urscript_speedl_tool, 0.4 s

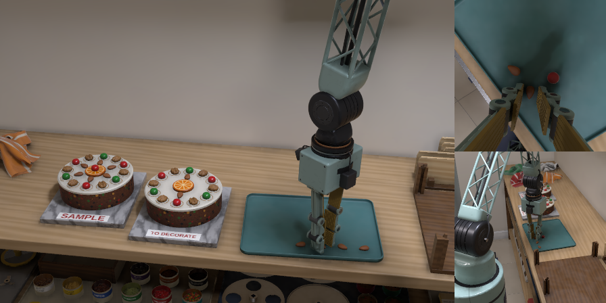R 222 855 1132, 0 100 0, 75 0 66, 26. Camera 883, 0 48 88, 100 0 0

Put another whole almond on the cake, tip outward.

speedl(in_tool([0.000, 0.000, 0.000, 0.00, 0.00, 0.00]), a=5)
rq_move(238)
